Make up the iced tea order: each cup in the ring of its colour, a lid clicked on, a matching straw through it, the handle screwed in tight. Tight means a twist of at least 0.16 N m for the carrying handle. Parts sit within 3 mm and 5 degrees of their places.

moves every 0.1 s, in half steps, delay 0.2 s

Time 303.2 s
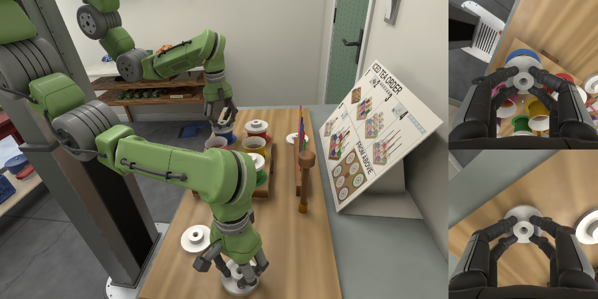C533 R492621322500600500425500566020t518483647i518519647m482517647r482483646e425551359 L485598443500600500595500532016t519516645i518485645m482485645r482516645e414548472

R499480503i500494498m500494498 L498496501t499513501i500487501m500487501r500514501
R498460505t500505498i500494498m500494498r500506498 L498490501t499506501i500492501r500507501
R495430513r500507497 L498478501m500497501
R493406523i500493498m500494498 L503464501
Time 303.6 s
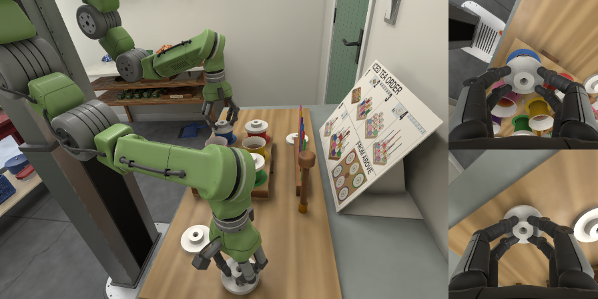C533 R492618322500600500425500566013t519486646i518515646m482514645r482485646e425551359 L485598443500600500595500532044t518531646i518471646m482471646r482531646e414548472

R488402543t500505498i500492497m500493497r500508497 L525456502
R485410564t500506498i500490497m500491497r500509497 L553454505
R483422584 L586466505500502500500
R479432599t499506498 L610484505
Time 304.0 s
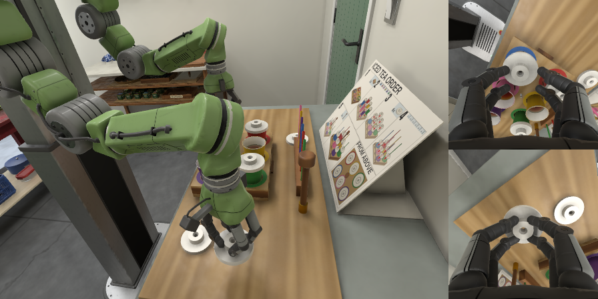C533 R490600328501600499425501566012t519486646i518514646m482514645r482486645e422548361 L488590443500600500595500532045t518531646i518469646m482469647r482531646e417545471

R474448613t499505498i500492497m500493498r500508497 L621498507500504500500
R472460622t499504498i500494497m500495498r500506497 L623504506
R470472628t500503499i500495498m500496498r500505498e462486528 L620510507500504496500
R468480629t500502499i500496498m500497499r500504499e464484523 L617518506500504496500
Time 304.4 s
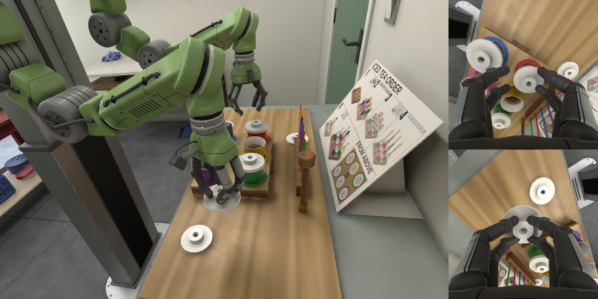C533 R486587350501600499425501566012t519486646i518514646m482514646r482486645e415545368 L511587444498600500595501530045t518531646i518469646m482469647r482531646e437542465

R468488629t500505498i500493497m500493497r500507497e469482518 L614530505
R469492626t499507497i500490496m500491497r500510496 L608542506500504496500
R473498611i500489495m500490496r500511495e484492509 L592558505e546490495
R478500591t499507497m500490496 L574568504500502496500
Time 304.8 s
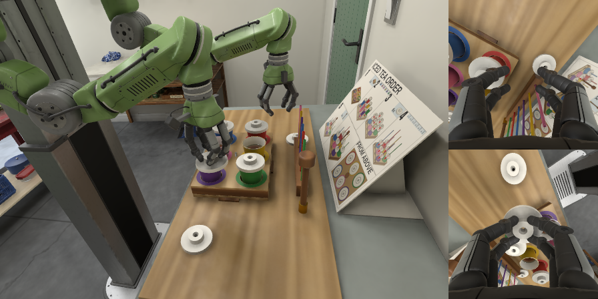C533 R480583376501600498425501566012t519486646i518514645m482514645r482486645e406543374 L536593445498600500596502528045t518531646i518469646m482469647r482531646e460539461

R481500561i500489496 L548572500
R490500535 L529564500500502496500
R494502516r500511496 L509550500
Rt500504499i500493498m500494499r500506498 L500530500
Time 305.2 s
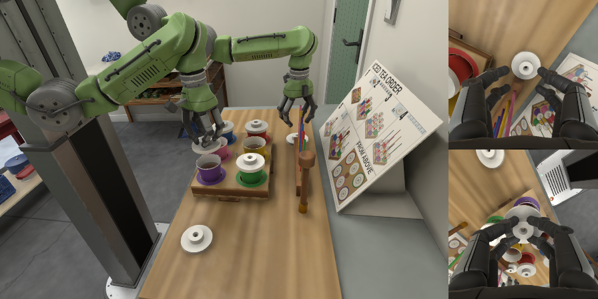C533 R476582393500600499425501566012t519486645i518514645m482514645r482486645e404542375 L550607446498600500596502526045t518531646i518469646m482469647r482531646e475534460

hold
L497504499
hold
Rt499503499i500494498m500495498r500506498
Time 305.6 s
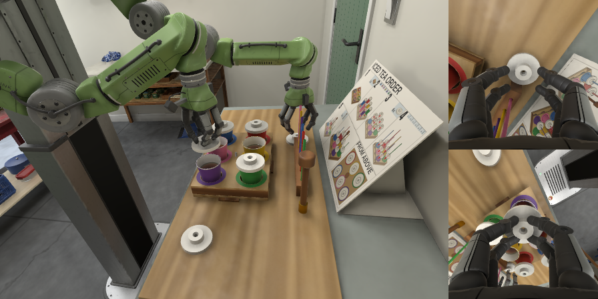C533 R476583394500600499425500566012t519486646i518514646m482514646r482486645e404542376 L551612446500600500597500526045t518531646i518469646m482469647r482531646e477535460

Rt499502499i501495498m501496498r501505498
Rm501497499r501504499
Ri501496498m501498499r501503499
Rt500503499i501495498m501496499r501505498
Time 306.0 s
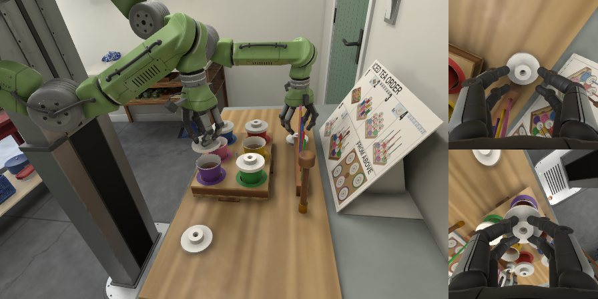C533 R476583394500600500425500566013t518485646i518514646m482514646r482486645e404542376 L551612446500600500597500526045t518531646i518469646m482469647r482531646e476535460

Rt500504499i501494498m501495498r501507498
Rt500505498i501493497m501494497r501507497
hold
Rm501495498
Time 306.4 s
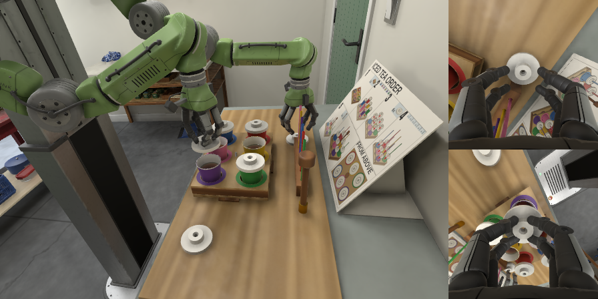C533 R476583394500600500425500566013t519486646i518514645m482514646r482486645e404542376 L551612446500600500597500526045t518531646i518469646m482469647r482531646e476535460

R496498500t499504499
R493498499m501494499
R493498499
R496498500
hold
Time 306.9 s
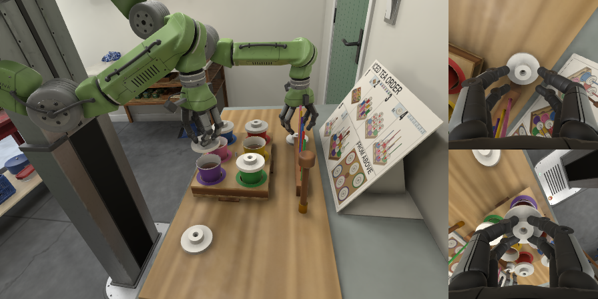C533 R475583394500600500425500566012t519486646i518514645m482514645r482486645e404542375 L551612446500600500597500526045t518531646i518469646m482469647r482531646e476535460

Rt500503499i501494498m501495498r501506498
R498502501i501495498m501496498r501505498 L498500501t500497500i500502500m500503500r500498500
R497512499t500502499i501495498r501504498 L497510499t500495500i500504500m500505500r500495500
R497526499m501497499r501504498 L497520499i500504500m500505500
R497540499t499503499i501494498m501496499r501505498 L497526499t500496500i500504500m500505500r500495500
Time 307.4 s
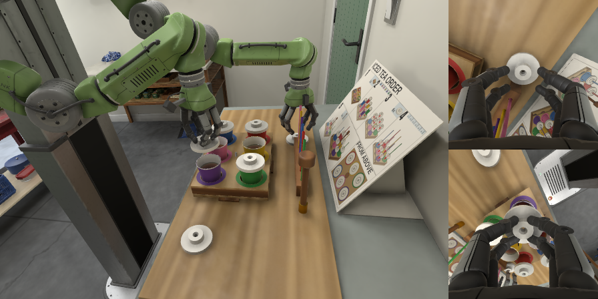C533 R475583394500600500425500566012t519486646i518514645m482514646r482486645e403542375 L551612446500600500597500526044t518530646i518470646m482469647r482531646e477535460

R497546499t499504499i501493498m501495499r501507498 L498526501t500499500i500501500m500502500r500498500
R497544499i501493497m501494498r501508497 L498524501t500495499i500507499m500507498r500493499
R497536499i501493497m501494498r501508497 L498516501t500499500i500501500m500501500r500499500
R498526501i501493497m501495498r501507497 L496510500t500496499i500506499m500507499r500494499
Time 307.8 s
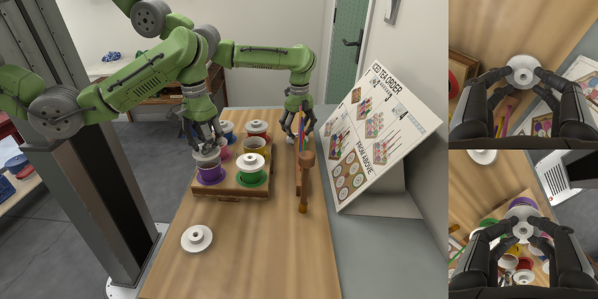C533 R475590394500600499425500566013t519486646i518514645m482514646r482486645e403546375 L551618446500600500597500526035t518525646i518474646m482475647r482525646e478535459

R497518499i501494498m501496499r501506498 L497504499t500501501i500499501m500498501r500501501
R497514499t500503499i501495498m501496499r501505498
R497512499i501495498m501497499r501505498
R498514501i501495498m501497499r501505498 Lr500502500
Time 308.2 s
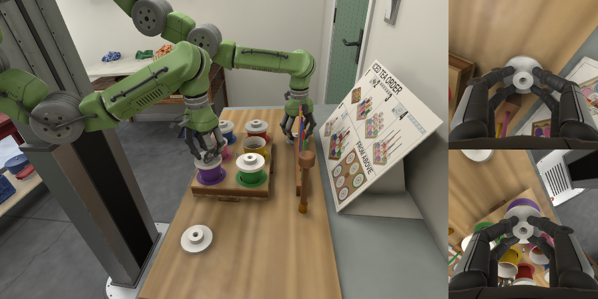C533 R475597394500600500425500566012t518486646i518514645m482514646r482486645e402549375 L551621446500600500597500526028t518522646i518478646m482480646r482521646e479534459

R497518499i501495498m501496499r501505498
R496524500t499504499i501492497m501493498r501508497
R496532500t500507497i500489496m500489496r500509497
R496532500501500502500i500488496m500488496r500510496
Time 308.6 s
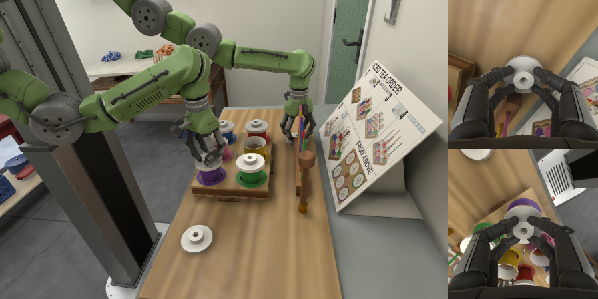C533 R475598394501600500425501566012t519486645i518515645m482514645r482486645e402550375 L551621446500600500597500526031t518524647i518476647m482476647r482524647e479534459

R496534500
hold
hold
hold
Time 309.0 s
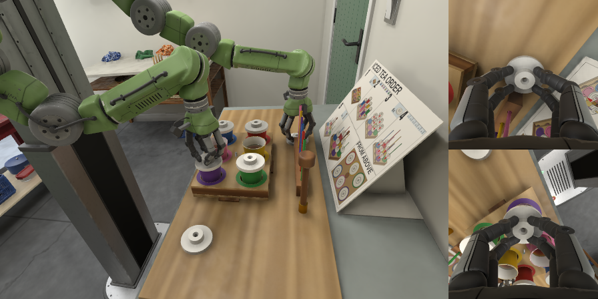C533 R475598394501600500425501566012t519486644i518514644m482513644r482487644e402550375 L551620446500600500597499526031t518524647i518476647m482476647r482524647e479534459

hold
L504502500
L507502501
L507502501
hold
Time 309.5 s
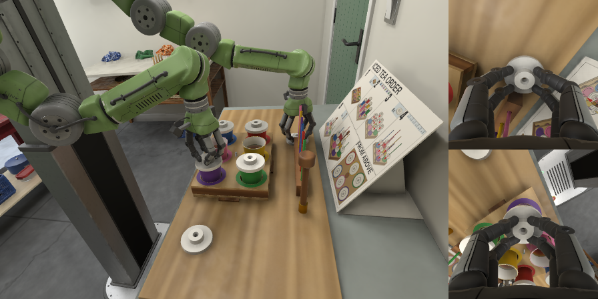C533 R475598394501600499425501566012t519486644i518514644m482513644r482487644e402550375 L551621446500600500597499526031t518524647i518476647m482476647r482524647e479534459

hold
R495530498 Lt500499500i500501500m500501500
R495516498502502504500t500503500i500494499m500495499r500505499 Lt500494500i500505500m500505500r500495500
R497502499t500499500i500500501m500500501r500500501
R497498499i500501500m500501500r500499500 Lt500494500i500505500m500505500r500495500
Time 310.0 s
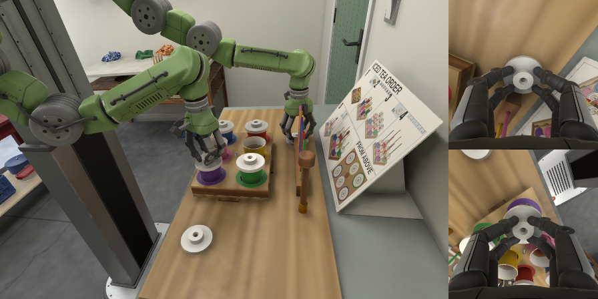C533 R475598394501600499425501566012t519486644i518514644m482513644r482487644e402550375 L551621446500600500597500526031t518523647i518476647m482476647r482524647e480533459

Rt500498500i500502500m500502500r500499500 Li500505500m500505500r500495500
Rt500498499i500502499m500502499r500498499 Lt500497499i500505499m500504499r500496499
Rt500496500i500504500m500503500r500497500 Lt500494498i500509497m500509497r500492497
Rt499488501i500512501m500513501r500487501 Lt500491496i500513495m500513495r500488495
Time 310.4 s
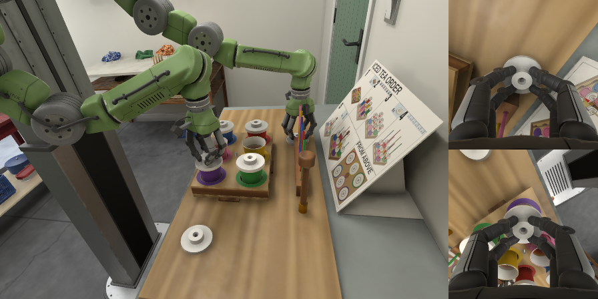C533 R475598394499600500425500566015t519485645i518516645m482515645r482485645e402550375 L552621446500600500597500526019t518516647i518481647m482482647r482518647e480533459

Rt499486502i500516502m500517502r500482502 L498496501m500511495
R497496499i500511501m500512501r500486501 L496482500i500508497m500509496r500492497
R497492499i500506501m500508501r500490501 L495460498i500507497m500508497r500494498
R497478499r500496501 L488430497i500508497m500508497r500493497
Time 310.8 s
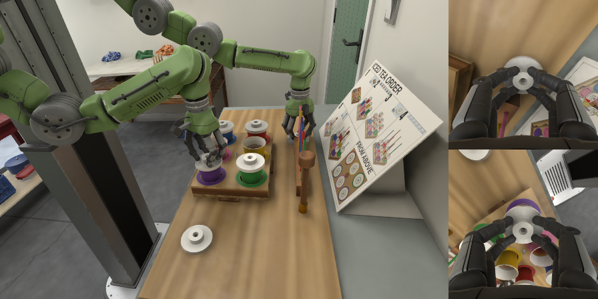C533 R475598394500600500425500566036t519474646i518525646m482525646r482476645e402550375 L552621446500600500597500526011t518513646i518486645m482486645r482513645e480533459

R499468494m500501500r500500501 L478406495r500492497
R506464469m500499500r500502500 L460402489
R511470438 L446410483
R515482408 L428422471
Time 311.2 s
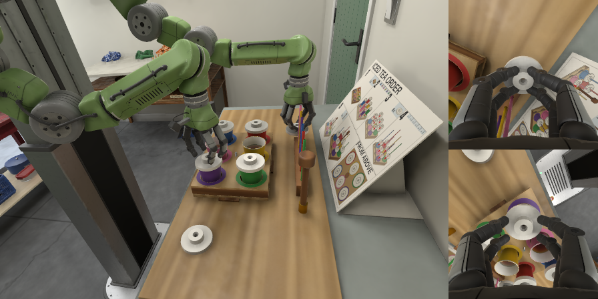C533 R475594393500600500425500566046t518469646i518531647m482532646r482467647e402548375 L550608446501600500597499526011t519513645i518486645m482486645r482514645e474536460

R517496387 L415430457
R509508375 L406444444
R500514375 L404456434
R483524389 L406472419
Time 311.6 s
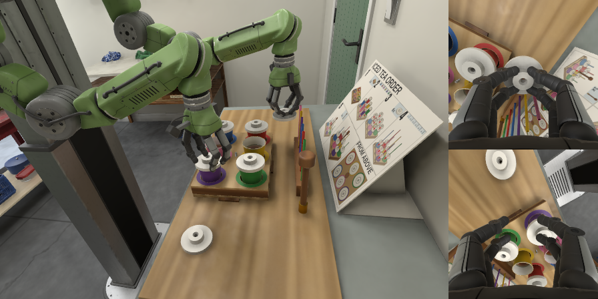C533 R479590376499600501425499566046t518469646i518531647m482531646r482468647e404545374 L536590440502600500597498526011t519513646i518486645m482486645r482514645e461538459

R466536410 L414480412
R454548437 L432490417
R449558459 L451494430
R458566480 L470498452
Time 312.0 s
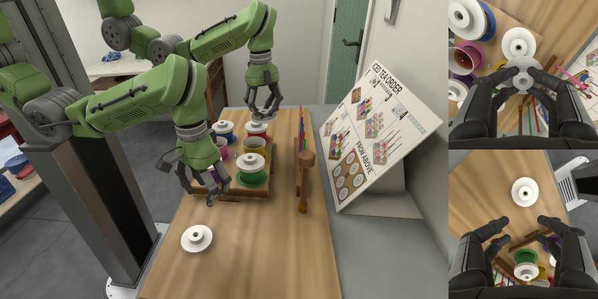C533 R476595352499600501425499566046t518469646i518531647m482531646r482468647e403546372 L517583424502600501597498526011t519513646i518486645m482486645r482514645e448538456

R471566493497500499500 L483500472
R485550500 L491500489
R492530501
R496512502
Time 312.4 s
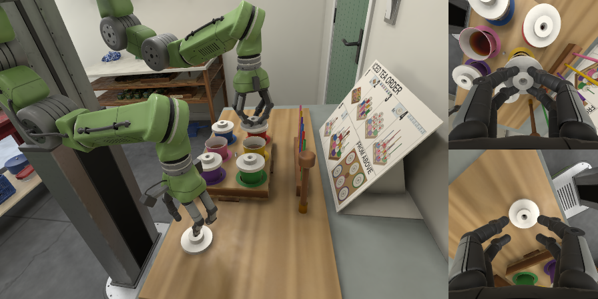C533 R468608346500600501425499566046t518469646i518531647m482531646r482468646e396551374 L510583413501600501597499526011t519513646i518486645m482486645r482514645e446537452

L498500501
hold
hold
R498500501
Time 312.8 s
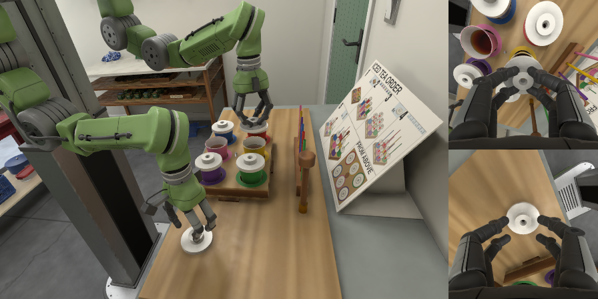C533 R467612346500600500425500566046t518469646i518531647m482531646r482468646e395552375 L510583412500600500597500526011t519513646i518486645m482486645r482514645e446537452

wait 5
L495496502
hold
Lt499493497i501509497m501509497r501493498
L496498502
